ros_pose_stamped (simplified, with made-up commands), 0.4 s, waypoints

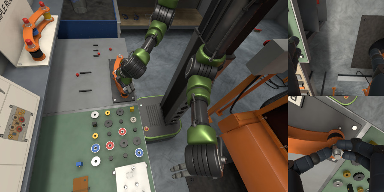R 359 91 64, -3 5 -100, -54 84 6, 10, tips 0 -15 127, 12 9 130, -12 16 132. L 160 540 131, 3 8 -100, -100 7 -2, 126, tips 0 75 145, 12 -74 147, -12 -74 147. Base. Camera 419 519 702, -21 -49 -84, -97 20 12
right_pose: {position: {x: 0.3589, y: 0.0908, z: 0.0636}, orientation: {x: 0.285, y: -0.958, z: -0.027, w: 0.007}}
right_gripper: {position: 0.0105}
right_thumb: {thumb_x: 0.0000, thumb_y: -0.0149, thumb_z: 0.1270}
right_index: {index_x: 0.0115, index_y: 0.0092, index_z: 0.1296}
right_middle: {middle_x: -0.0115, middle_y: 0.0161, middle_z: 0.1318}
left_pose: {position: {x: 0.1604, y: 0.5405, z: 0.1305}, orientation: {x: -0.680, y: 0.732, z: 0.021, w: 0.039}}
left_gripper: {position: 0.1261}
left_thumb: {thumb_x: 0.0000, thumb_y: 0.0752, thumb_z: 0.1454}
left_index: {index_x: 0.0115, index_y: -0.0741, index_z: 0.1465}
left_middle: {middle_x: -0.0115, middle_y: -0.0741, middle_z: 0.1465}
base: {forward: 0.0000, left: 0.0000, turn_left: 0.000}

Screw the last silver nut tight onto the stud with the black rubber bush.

right_pose: {position: {x: 0.3619, y: 0.0683, z: 0.0930}, orientation: {x: 0.263, y: -0.965, z: -0.024, w: 0.004}}
right_gripper: {position: 0.0194}
right_thumb: {thumb_x: 0.0000, thumb_y: -0.0199, thumb_z: 0.1271}
right_index: {index_x: 0.0115, index_y: 0.0161, index_z: 0.1290}
right_middle: {middle_x: -0.0115, middle_y: 0.0211, middle_z: 0.1314}
left_pose: {position: {x: 0.1614, y: 0.5410, z: 0.1300}, orientation: {x: -0.680, y: 0.732, z: 0.021, w: 0.038}}
base: {forward: -0.0002, left: -0.0002, turn_left: 0.000}
